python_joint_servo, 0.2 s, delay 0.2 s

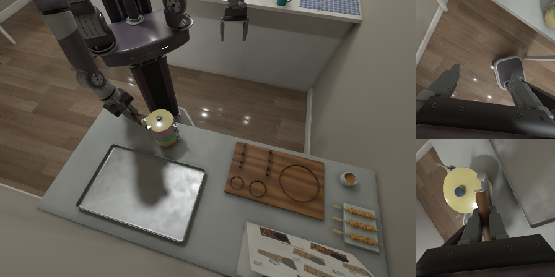R joints 10 19 26 111 43 25 103, 419 -186 231, 14 27 -95, 47 -87 -18, 19. L joints 54 -1 19 127 33 36 75, 277 367 322, 28 -15 -95, -41 -91 2, 94. Torso joints 866. Base. Camera 976 -122 890, -43 21 -88, 46 89 -1
right.servo_j([0.177, 0.336, 0.451, 1.932, 0.758, 0.442, 1.799])
right.gripper.move(0.019)
left.servo_j([0.947, -0.023, 0.340, 2.224, 0.570, 0.631, 1.303])
left.gripper.move(0.094)
torso.move(0.866)
base.move(0.000, 0.000, 0.000)

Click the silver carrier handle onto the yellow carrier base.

right.servo_j([-0.044, 0.374, 0.348, 1.856, 0.602, 0.595, 1.869])
right.gripper.move(0.000)
left.servo_j([0.947, -0.023, 0.340, 2.223, 0.570, 0.633, 1.302])
